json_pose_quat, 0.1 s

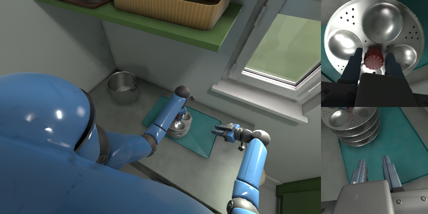R 569 -43 177, 14 76 -64, 98 -18 0, 30. L 548 194 155, 0 0 -100, 66 75 0, 44. Base. Camera 92 39 901, 50 31 -81, 53 -85 0
{"right": {"position": [0.569, -0.043, 0.177], "rotation": [0.272, -0.696, -0.580, -0.325], "gripper": 0.030}, "left": {"position": [0.548, 0.194, 0.155], "rotation": [0.002, -0.351, -0.937, 0.001], "gripper": 0.044}, "base": [0.000, 0.000, 0.000]}

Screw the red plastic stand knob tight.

{"left": {"position": [0.548, 0.194, 0.154], "rotation": [0.002, -0.152, -0.988, 0.001]}}
